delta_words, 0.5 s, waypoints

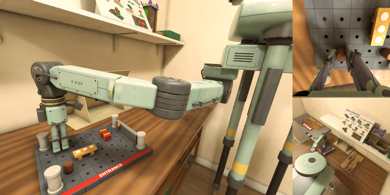R -289 307 413, 0 100 0, 66 0 -75, 24. Base. Camera 355, 2 28 96, 100 -6 0

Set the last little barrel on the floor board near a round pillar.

R down 10 away 1 tipaway 0 close 24 B500500500
